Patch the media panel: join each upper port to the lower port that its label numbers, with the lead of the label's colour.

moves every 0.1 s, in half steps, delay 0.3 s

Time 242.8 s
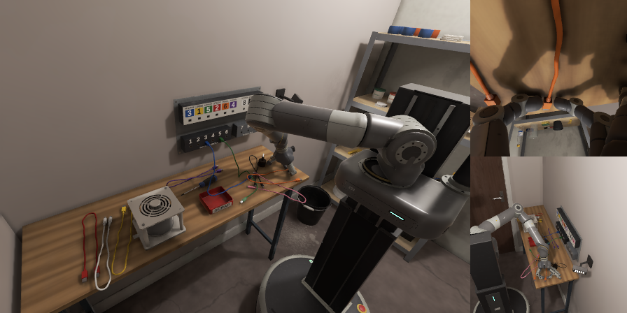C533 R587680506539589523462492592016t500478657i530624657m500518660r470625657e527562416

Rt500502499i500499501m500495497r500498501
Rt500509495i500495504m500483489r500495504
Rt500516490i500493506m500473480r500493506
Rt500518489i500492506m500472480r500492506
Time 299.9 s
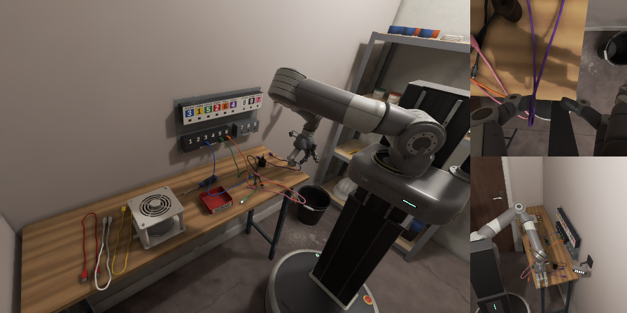C533 R594662495493600495582508557040t500467658i530625657m500531660r470624658e545546431

Rt500497500m500503500
R504506501t500493506m500512512
R507512505t500485516m500514516
R506514507t500476517m500522515
R507514505m500517508
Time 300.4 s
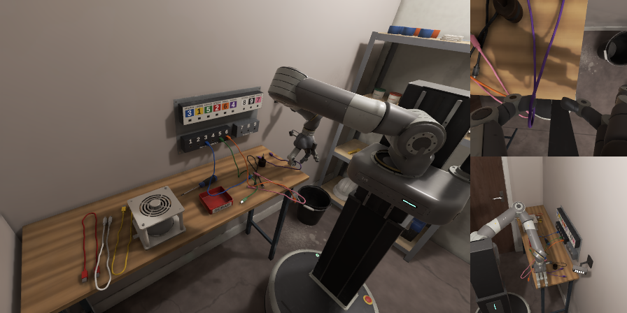C533 R595662495493600495582508557043t500466658i530625657m500532661r470624658e545545431

R507514505
R507514505
R507514505
R507514505t500500499
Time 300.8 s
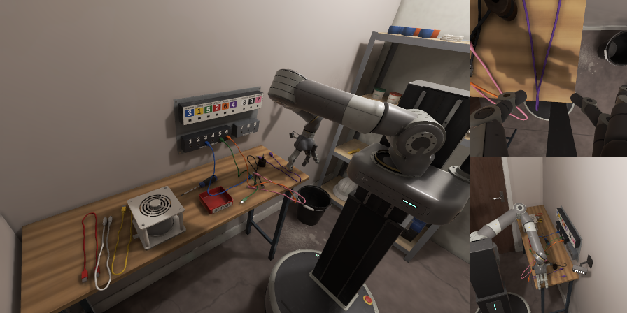C533 R596665496493600495582508557089t500443676i530625657m500555678r470624658e545547433

R507512505e500518506
R507512505
R507514505
R507514505
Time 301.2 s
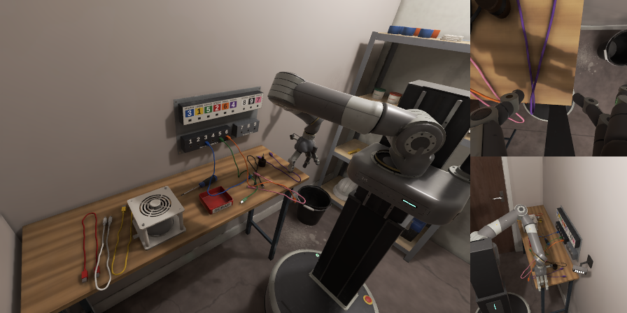C533 R598668497493600495582508557094t500440676i530625657m500558679r470624658e546550436

R507514505
R507514505
R507512505
R507512505
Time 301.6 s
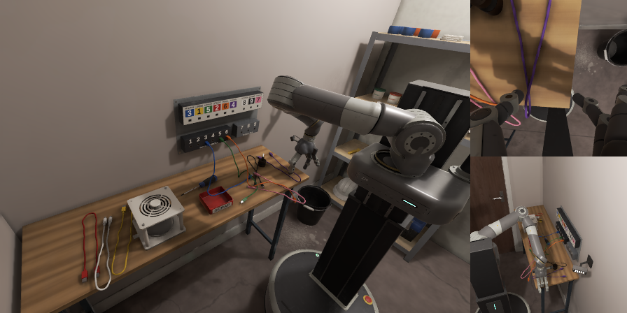C533 R599671498493600495582509557094t500440676i530625657m500558678r470624658e546553438

R505508504
hold
hold
hold
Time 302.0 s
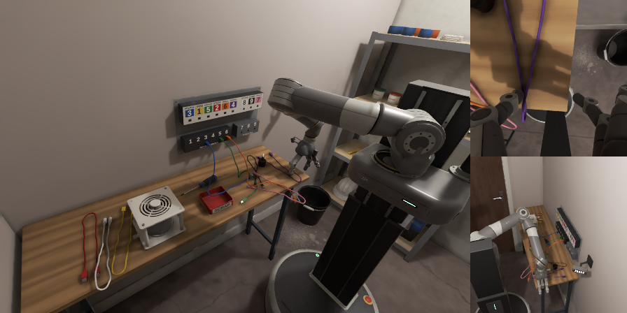C533 R600674500493600495582508557094t500440676i530625657m500558678r470624658e547555440

hold
R505488491
R512480485
R517484494
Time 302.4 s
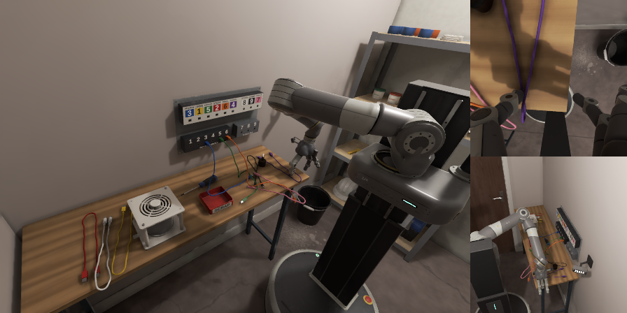C533 R601674500493600495582508557094t500440676i530625657m500558678r470624658e547556440

R521496506
R524504515
R523508517
R520510514
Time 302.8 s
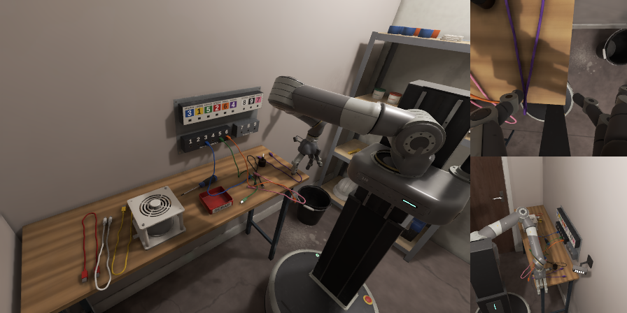C533 R603671498493600495582508557094t500440676i530625657m500558679r470624658e547554440

R517512513
R513514511
R514514509
R510508508
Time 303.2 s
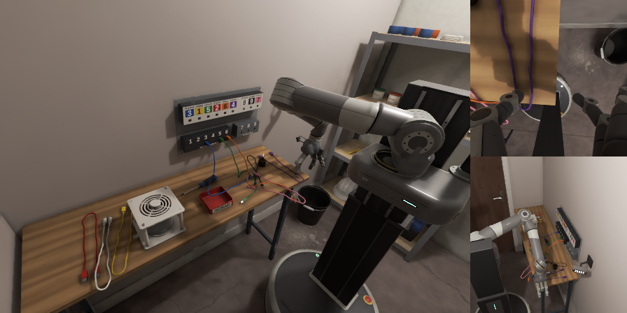C533 R608673502493600495582509557094t500440676i530625657m500558678r470624658e550556445

R507496505
R502474501
R500456500
R498448499
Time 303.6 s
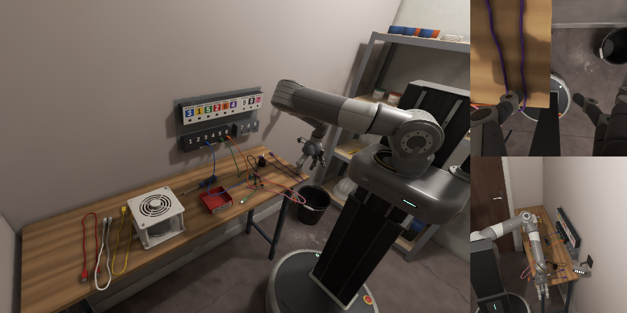C533 R611675504493600495582509557094t500440676i530625657m500558678r470624658e552559449

R499448497
R499452497
R498460499
R500478500
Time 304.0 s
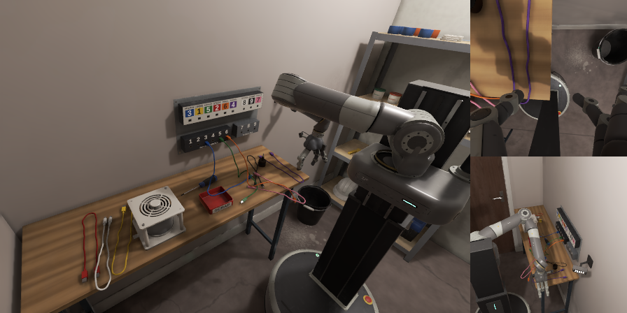C533 R611666504493600495582508557094t500440676i530625657m500558678r470624658e551553447

R500492500
hold
hold
R497474501t500504500m500497500r500501499
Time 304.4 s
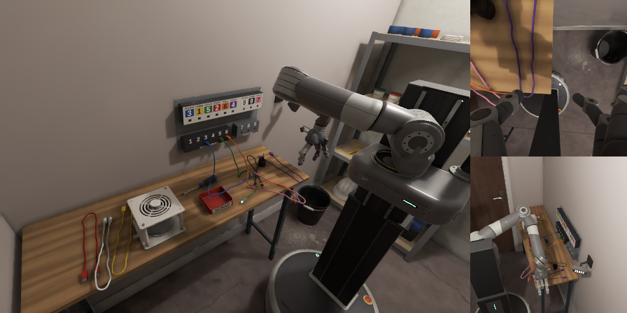C533 R610659503493600495582508557094t500440676i530625657m500558678r470624658e551547445

R490448509502502501500t500511499m500489499
R463454536509508505500m500489499e495470479
R434474563518514509500t500509498m500488494
R418490578524516511500t500510492m500488487
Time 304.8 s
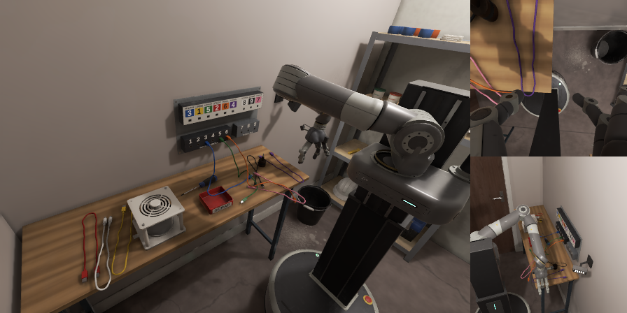C533 R610655504493600495582508557092t500441676i530625657m500557678r470623658e551546444

R415496581527518512500t500511486m500487483
R415500581534520512500t500512484m500489488
R412506583538520512500t500511488m500490494
R415520580545518512500m500490499e472548455
